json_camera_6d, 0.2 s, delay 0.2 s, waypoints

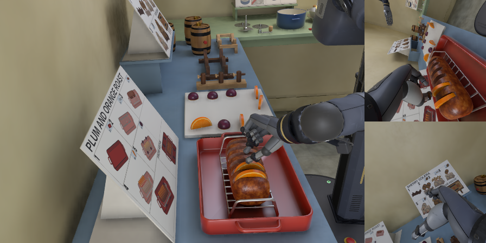R 144 -574 1311, -51 72 -48, -83 -27 48, 96, tips 15 -12 123, 21 106 124, 4 106 125, -13 107 122, -28 104 102. L 158 75 790, -53 68 51, 2 61 -79, 8, tips 15 -29 124, 16 -62 125, 7 -43 70, -10 -40 63, -22 -40 57. Base. Camera 591, -6 -87 -50
{"right": {"position": [0.144, -0.574, 1.311], "rotation": [-0.214, -0.644, -0.735, -0.833, -0.273, 0.482], "gripper": 0.096, "thumb": [0.015, -0.012, 0.123], "index": [0.021, 0.106, 0.124], "middle": [0.004, 0.106, 0.125], "ring": [-0.013, 0.107, 0.122], "little": [-0.028, 0.104, 0.102]}, "left": {"position": [0.158, 0.075, 0.790], "rotation": [0.845, 0.415, 0.337, 0.017, 0.609, -0.793], "gripper": 0.008, "thumb": [0.015, -0.029, 0.124], "index": [0.016, -0.062, 0.125], "middle": [0.007, -0.043, 0.070], "ring": [-0.010, -0.040, 0.063], "little": [-0.022, -0.040, 0.057]}, "base": [0.000, 0.000, 0.000]}

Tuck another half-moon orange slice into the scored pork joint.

{"right": {"position": [0.144, -0.574, 1.312], "rotation": [-0.214, -0.644, -0.734, -0.832, -0.273, 0.482], "gripper": 0.096, "thumb": [0.015, -0.012, 0.123], "index": [0.021, 0.106, 0.124], "middle": [0.004, 0.106, 0.125], "ring": [-0.013, 0.107, 0.122], "little": [-0.028, 0.104, 0.102]}, "left": {"position": [0.134, 0.027, 0.859], "rotation": [0.845, 0.415, 0.337, 0.017, 0.609, -0.793], "gripper": 0.006, "thumb": [0.015, -0.031, 0.124], "index": [0.015, -0.063, 0.125], "middle": [0.007, -0.043, 0.073], "ring": [-0.010, -0.041, 0.066], "little": [-0.021, -0.040, 0.058]}, "base": [0.000, 0.000, 0.000]}
